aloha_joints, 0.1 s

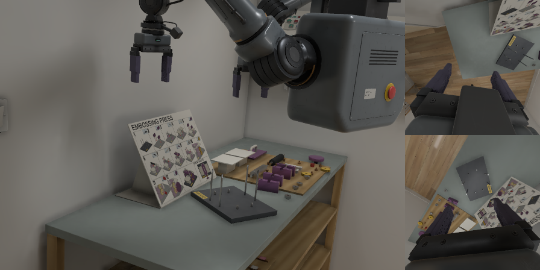R joints 147 12 -129 119 -42 38 -146, 388 -60 1248, 0 0 -100, 34 94 0, 94. L joints -23 139 33 114 -69 40 146, 432 315 1300, 0 0 -100, 0 -100 0, 94. Torso joints 627. Base. Camera -666 1095 1459, 72 -65 -23, -66 -75 8
[-0.400, 2.426, 0.585, 1.982, -1.212, 0.694, 2.540, 1.00, 2.574, 0.213, -2.254, 2.083, -0.738, 0.671, -2.551, 1.00, 0.627, 0.000, 0.000, 0.000]

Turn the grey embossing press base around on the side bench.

[-0.400, 2.426, 0.585, 1.981, -1.213, 0.696, 2.539, 1.00, 2.485, 0.215, -2.204, 2.067, -0.806, 0.612, -2.189, 1.00, 0.626, 0.000, 0.000, 0.000]
